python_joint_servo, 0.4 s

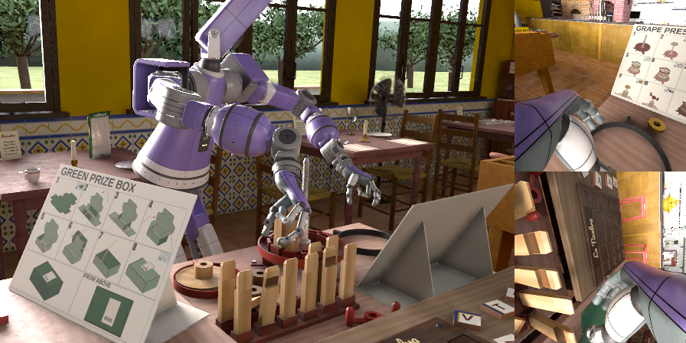R joints 107 44 -102 65 46 -69 24, 624 -439 239, -21 -65 -73, 98 -10 -19, 30, tips 15 24 124, 24 69 125, 7 70 125, -10 40 66. L joints 66 74 -80 107 14 -28 120, 502 299 133, 29 -50 -82, -87 -50 0, 68, tips 15 -5 125, 24 -88 125, 6 -88 125, -10 -41 65. Torso joints 475. Base. Camera 1192 -1328 616, -56 80 -22, 82 58 3
right.servo_j([1.864, 0.766, -1.786, 1.143, 0.805, -1.212, 0.425])
right.gripper.move(0.030)
right.move_thumb(0.015, 0.024, 0.124)
right.move_index(0.024, 0.069, 0.125)
right.move_middle(0.007, 0.070, 0.125)
right.move_ring(-0.010, 0.040, 0.066)
left.servo_j([1.154, 1.289, -1.403, 1.860, 0.238, -0.485, 2.103])
left.gripper.move(0.068)
left.move_thumb(0.015, -0.005, 0.125)
left.move_index(0.024, -0.088, 0.125)
left.move_middle(0.006, -0.088, 0.125)
left.move_ring(-0.010, -0.041, 0.065)
torso.move(0.475)
base.move(0.000, 0.000, 0.000)

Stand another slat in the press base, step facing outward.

right.servo_j([1.769, 0.592, -1.789, 0.848, 0.768, -1.249, 0.544])
right.move_thumb(0.014, 0.024, 0.124)
left.servo_j([1.155, 1.290, -1.402, 1.862, 0.237, -0.485, 2.104])
left.move_middle(0.006, -0.089, 0.125)
